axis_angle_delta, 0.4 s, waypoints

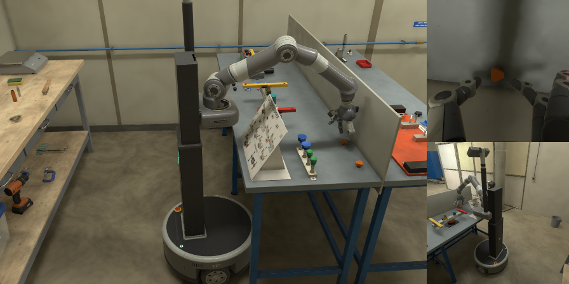R 736 -127 72, 11 1 -99, 0 100 1, 61, tips 0 -47 176, 30 121 161, 0 37 178, -30 124 157. Base. Camera -217 -1758 1078, 12 85 -51, 99 -15 -1

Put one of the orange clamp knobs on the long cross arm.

position: 0.2 0.0 -0.2; rotation: -0.45 0.13 -0.88 0.8; gripper: 4.8; thumb: 0.0 0.9 -0.1; index: 0.0 0.2 -0.2; middle: 0.0 -0.8 -0.1; ring: 0.0 -0.1 0.1
base: 0.0 0.0 0.0
